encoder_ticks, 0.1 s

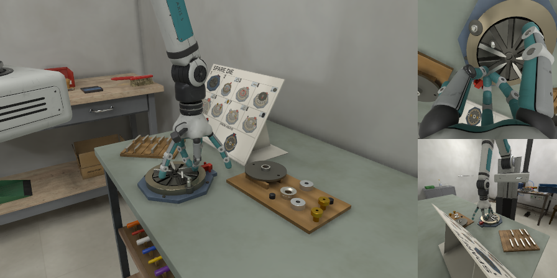R joints 10 48 114 0 18 -60, 504 -80 48, 0 0 -100, 64 77 0, 5, tips 0 -10 147, 91 -30 145, 7 9 147, -6 9 147, -89 -29 145. Torso joints 856. Base. Camera -108 -552 433, 76 53 -37, 56 -83 -3
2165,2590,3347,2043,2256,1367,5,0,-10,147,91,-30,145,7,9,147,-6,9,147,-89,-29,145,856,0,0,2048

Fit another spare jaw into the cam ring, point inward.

2167,2598,3346,2054,2247,1350,0,0,4,138,90,-29,145,0,-1,140,1,-2,139,-89,-29,145,857,0,0,2048
